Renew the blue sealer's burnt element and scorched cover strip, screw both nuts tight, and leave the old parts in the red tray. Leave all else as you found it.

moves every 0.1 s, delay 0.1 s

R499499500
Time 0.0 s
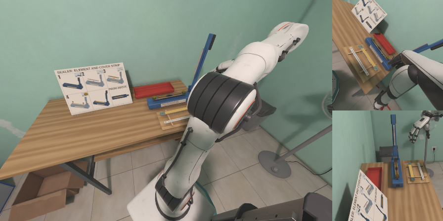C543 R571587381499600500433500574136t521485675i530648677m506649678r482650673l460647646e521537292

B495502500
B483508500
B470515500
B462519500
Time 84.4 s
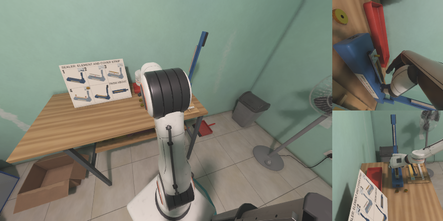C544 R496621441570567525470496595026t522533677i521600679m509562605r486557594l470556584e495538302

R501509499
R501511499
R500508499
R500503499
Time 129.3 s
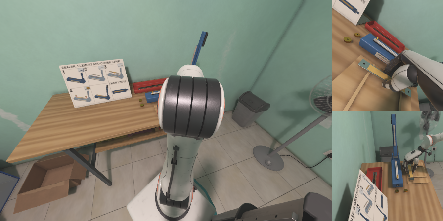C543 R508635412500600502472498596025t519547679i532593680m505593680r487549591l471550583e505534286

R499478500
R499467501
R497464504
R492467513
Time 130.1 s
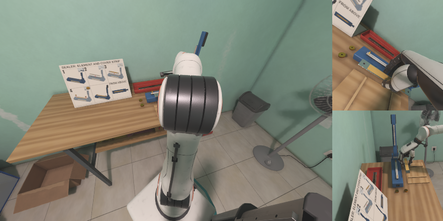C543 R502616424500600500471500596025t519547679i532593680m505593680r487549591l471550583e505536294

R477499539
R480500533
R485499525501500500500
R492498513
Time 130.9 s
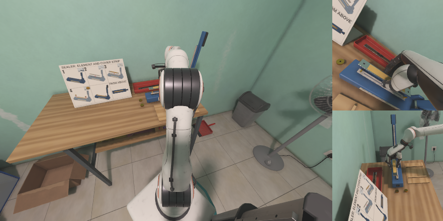C544 R491616442501600500470501595025t519547679i532593680m505593680r487549591l471550583e504540309

hold
R501498499
hold
hold
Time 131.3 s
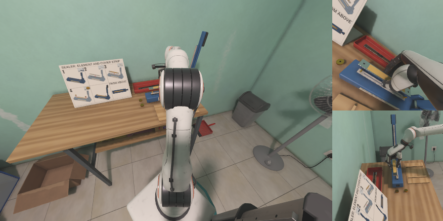C544 R492616442500600500470500596025t519547679i532593680m505593680r487549591l471550583e504540308

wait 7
R501500497
R503501496
R503501495
R503501495500500499500
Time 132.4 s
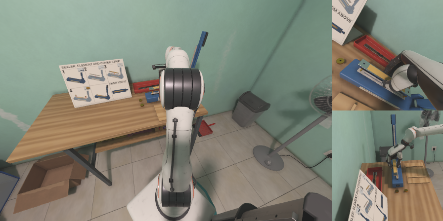C544 R492616441500600500470500596025t519547679i532593680m505593680r487549591l471550583e504540308

R503500495
R502500496
R503500496
R503501496
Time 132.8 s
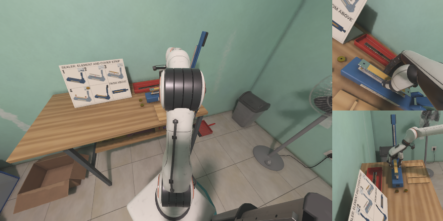C544 R494617439501600500470500596025t519547679i532593680m505593680r487549591l471550583e504539306

R502502496501501499500
R501502497
R500502498500500500500
R500502499
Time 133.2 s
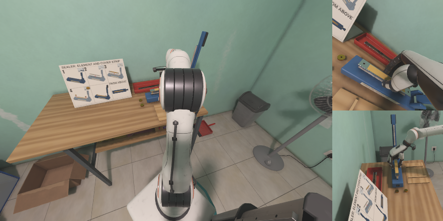C544 R494618439502600501471500596025t519547679i532593680m505593680r487549591l471550583e504539305

R500503499
R500504499
R500504499
R500504499
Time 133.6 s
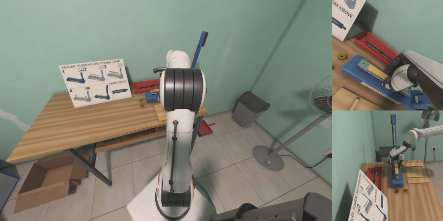C544 R494620439502600500471500596025t519547679i532593680m505593680r487549591l471550583e504539306

R500503499
R500504499
R500504499
R500504499
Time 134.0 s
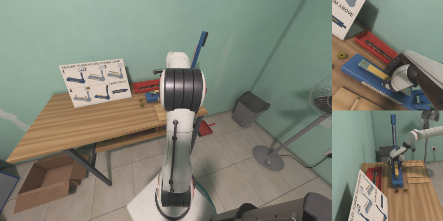C544 R494622439502600500471500596025t519547679i532593680m505593680r487549591l471550583e504539306

R500503499
R500503499
hold
R500500499
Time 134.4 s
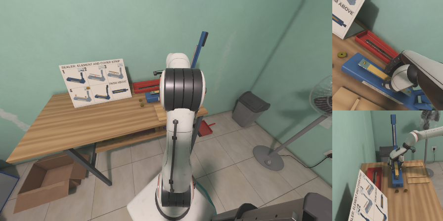C543 R494624439502600501471500596025t519547679i532593680m505593680r487549591l471550583e504539306

R500499499
hold
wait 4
Rt505489500i500506500m500506500
Rt509490500
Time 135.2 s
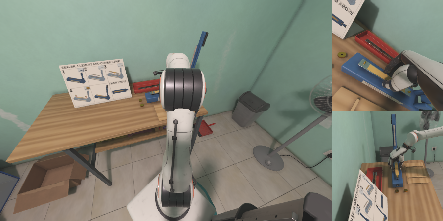C544 R494623439502600501471500596027t520546678i532594680m505594680r487549591l471550583e504539306

Rt512490500i500506500m500506500
Rt501489499i499503499m500503499
Rt494491498i498502499m501501499
Rt492496499m501500499
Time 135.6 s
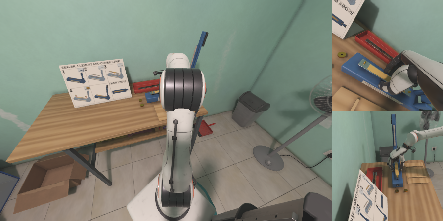C544 R494624439502600500471500596046t528533678i532600680m505600679r487549591l471550583e504539306

Rt496500499i499500499m501500499
Rt498502500
hold
hold
R500486499t500504500i491499500m502464460r499508503l499505501
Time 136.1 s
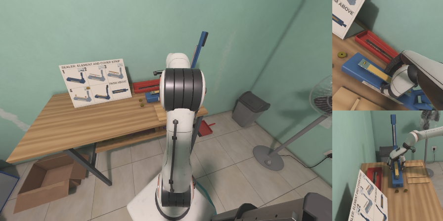C544 R494623439502600501471500596047t521532677i530600678m506600678r487549591l471550583e504539306

R498474499501500499500m503462427
R487469496502500495500i494497500
R474474492503500490500t500504499i499497499
R462485489505501486500t500501500
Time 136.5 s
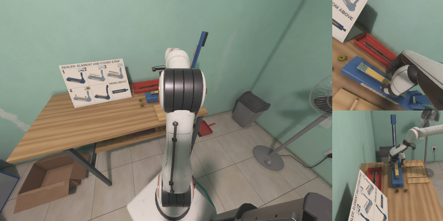C544 R491614438507600502471500596023t521536677i522598679m509562607r486556594l470555584e502538302

R457497488506501484500
R454503488507500482500t500499500
R454503488507500482500
R454503488507500482500
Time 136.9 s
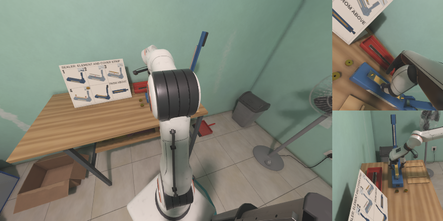C543 R472612433533593512472497596021t521536677i522596678m509562606r486556594l470555584e496537297

R454504488506500483500
R455504488506500483500
R457506489506500483500
R460513490506500484500
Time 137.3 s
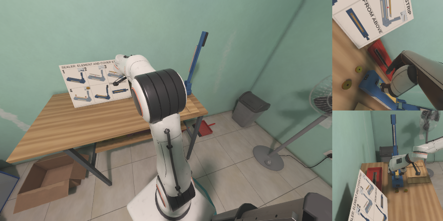C543 R456613430553582519472495596022t521536676i522596678m509562606r486556594l470555584e487539300

R466523491505500486500
R479532494503500490500
R493535498
R500534499
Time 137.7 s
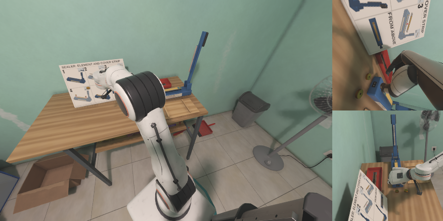C543 R444623427567570524472494596022t521536676i522596678m509562606r486556594l470555584e478543306

R501528499
R501516499
hold
hold
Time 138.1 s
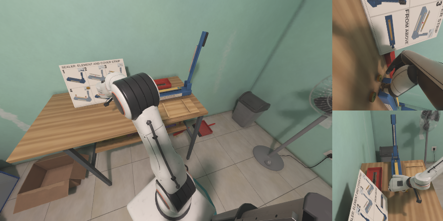C544 R444633427567570524471494596022t521536676i522596678m509562606r486556594l470555584e476544308

hold
hold
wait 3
R501506500
R501513501
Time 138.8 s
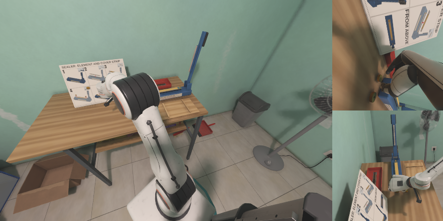C543 R444633427567571524471494596022t521536676i522596678m509562606r486556594l470555584e476544308

R501514501
R501510500
R501505499
hold
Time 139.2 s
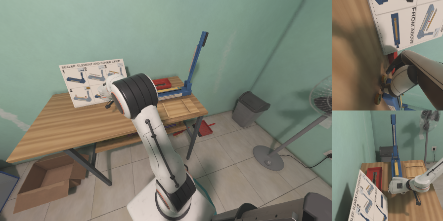C543 R444638428567570524471494596021t520537676i522596678m509562606r486556594l470555584e475546309

hold
Rt502502500i500499500
Rt501504500i499497500
R501500499500500500500
Rt502504500i500497500
Rt502504500i500496500
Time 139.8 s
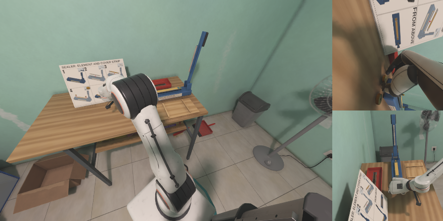C543 R444638427567570524471495596017t520539676i521594678m509562605r486556594l470555584e474546310

Rt502504500
Rt502505500i500496500
Ri500496500
Rt501505500i500496500
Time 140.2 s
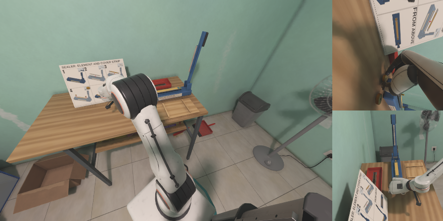C543 R444638427567570524471495596011t520543677i522589678m509562605r486556594l470555584e474546310

Rt501501500i500496500
Rt502503499i500497499
Rt502508498i501493498m500500497r500501497l500501497
Rt503511497i502491497m500499495r500500496l501500496
Rt503512497i502490497m500500495r500500496l501501496
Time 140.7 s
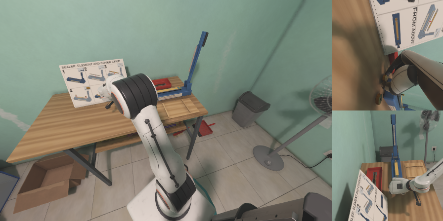C543 R444638427567570524471495596009t520544676i522587678m509562602r486557591l470556582e474546310

Rt503512497m500500495r500500496l501501496
Ri501490497m500500496r500500496l501501496
Rm500500496r500501496
Rm500500496r500501496l500501497
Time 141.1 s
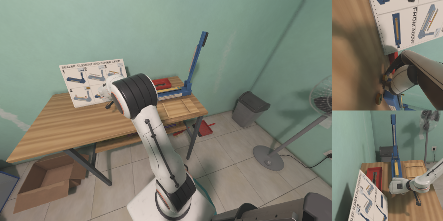C543 R444638427567570524471495596009t520544676i522587678m509562597r486557586l470557577e474546310

Rm500500496r500501496l500501497
R501498499m500500496r500501496l500501497
R501491499m500500496
R501480500t502510498i501492498m500501497r499502498l500501498
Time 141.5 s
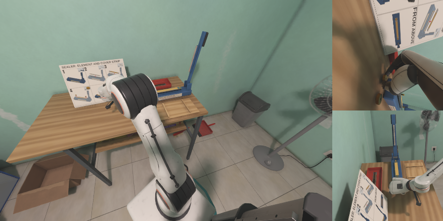C544 R444638427567570524471495596009t521544676i522587678m509562592r486558581l470558574e475545309

R501469500t501509498i501493498m500502498l500501499
R502463500t500505499i500497499r499502499
R507462501500501500500m500500501r500502500l500500501
R514465502500502500500t500504499m500499502r500501501
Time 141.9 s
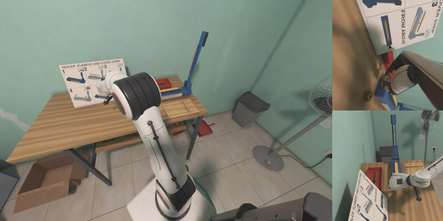C543 R445625427567570524471495596010t521545676i522588678m510564589r486560580l469559572e478543305

R524475504500504500500l501499502
R532484507500506500500t500505498i501494498
R537493508500507500500t500507498i501492498m500501500l501500500
R537498507500506500500t500508498i501492498m500501499r500501499l500501499
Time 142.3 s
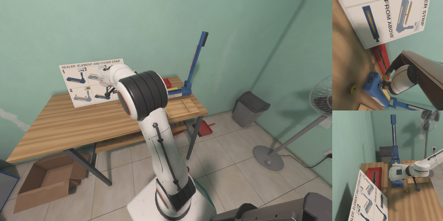C543 R456616430568571519478495597010t521544676i522588678m510563591r486560581l469558574e483541304

R533500506500505500500t501509498i502491498r500501498
R525500504500505500500t501508498i501492498m500500499l500501499
R514499502t501509498i501491497
R505499500t501510498i501489497
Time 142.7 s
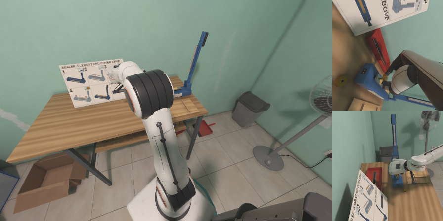C544 R468616432569571514485495599009t521545676i522587678m510564590r486561580l469560573e485541305

Rt501506498i501493498m499500499
Rt500504499i500496499m499500500l501499500
Rm500500501r500499501l501499501
Rm500500502
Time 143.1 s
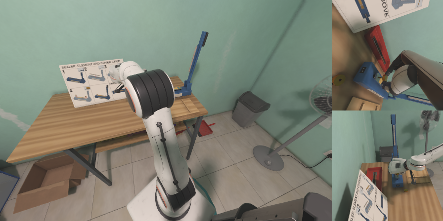C544 R469616432569571514485495599010t521544676i522587678m509564589r486561580l469559573e485541305

Rm500500502r499499502l501499502
hold
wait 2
R501500500
R502501500
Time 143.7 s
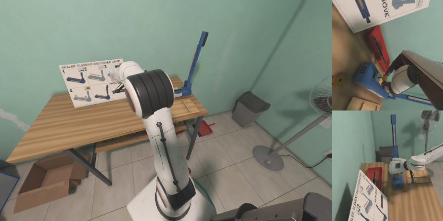C543 R469616432569571514485495599010t520544676i522588678m509563591r485560582l469558575e485541305

R502502500
R502502499
R501502499
hold
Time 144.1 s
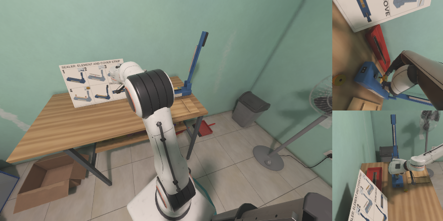C544 R469617432569571514485495599010t520544676i522588678m509563591r485560582l469558575e485541305

R500501500
hold
R501502499
R501502499
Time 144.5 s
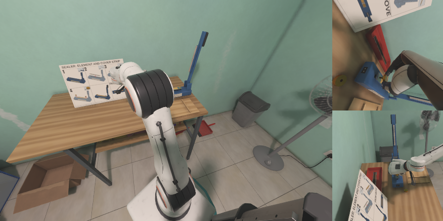C543 R469618432569571514485495599010t520544676i522588678m509563591r485560582l469558575e485541305

R501503499
R501503500
R501504500
R501504499
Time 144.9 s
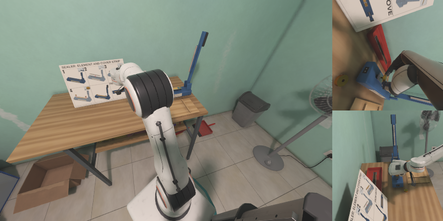C543 R469620432569571514485495599010t520544676i522587678m509563591r485560582l469558575e485541306

R501498499t501507499i501495499m500500501
Rr500501499l500501499
Rm500500499
Rr500501498
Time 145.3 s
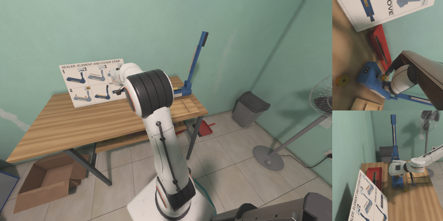C544 R469620432569571514485495599010t521544677i522587678m509563590r485561581l469559574e485541306

hold
hold
R501498500t499508498i501493498l501500499
R501499500t499510497i501492498m500501499
R501500500t499511497i501491497r500501499
R501501500t499512496i501490497
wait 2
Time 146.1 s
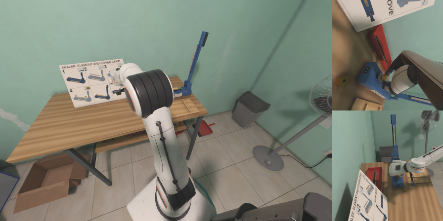C543 R469620432569571514485495599010t520544676i522586677m509564590r486561580l469559573e485541306

hold
Rt505493500i500503500m499500503r499499502l501500502
hold
Rt505492501m499500503r499499503
Rt505497501i500503500m499499502r500499503l501500502
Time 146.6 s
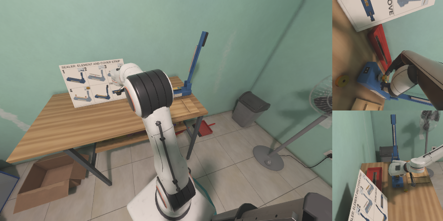C544 R469620432569571514485495599018t525537676i523589677m509564593r485560582l469559575e485541306

Rt504501501i501503500l501500502
Rt504502500i501504500m500499501r500500503l501500502
Rt502502500i501502500m500499501r500500503l501500502
Ri501501500m500499501l501500502
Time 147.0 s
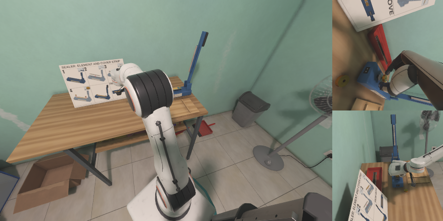C544 R469620432569571514485495599019t530538677i524593677m508563594r485560586l469559577e485541306

Ri502500500m500499501r500499502l501500502
Rm500499501l501500502
Rm500499501r500499501l501500502
Ri501501501m500499501r500499501
R503499501i504501501m500496504r500496503l502497503
R512496510498500499500r500496503l502497503
R520493518495500498500m500496504r500496503l502497503
